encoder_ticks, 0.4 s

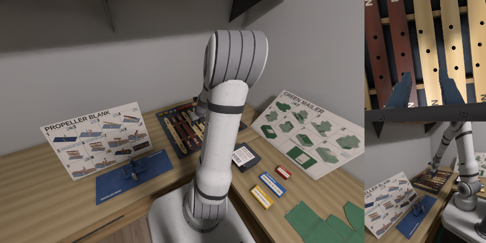R joints 28 15 128 16 26 -43, 463 -184 86, 25 1 -97, 1 -100 -1, 39. Torso joints 427. Base. Camera -2 117 660, 64 -28 -71, -40 -92 0
2367,2218,3501,2234,2342,1563,39,427,0,0,2048

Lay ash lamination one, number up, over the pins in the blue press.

2380,2257,3498,2257,2319,1497,39,427,0,0,2048
